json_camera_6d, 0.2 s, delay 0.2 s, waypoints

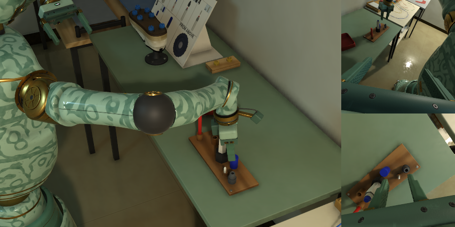R 175 108 1337, 17 78 60, -6 62 -78, 42. L -312 -251 1474, 54 82 -18, -75 38 -54, 110. Camera 1027, -3 -79 -62
{"right": {"position": [0.175, 0.108, 1.337], "rotation": [0.983, -0.096, -0.158, -0.064, 0.621, -0.781], "gripper": 0.042}, "left": {"position": [-0.312, -0.251, 1.474], "rotation": [0.372, -0.426, -0.825, -0.753, 0.380, -0.536], "gripper": 0.110}}

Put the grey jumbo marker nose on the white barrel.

{"right": {"position": [0.181, 0.146, 1.338], "rotation": [0.955, 0.139, -0.262, -0.292, 0.600, -0.745], "gripper": 0.042}, "left": {"position": [-0.313, -0.251, 1.474], "rotation": [0.372, -0.426, -0.825, -0.754, 0.380, -0.536], "gripper": 0.110}}
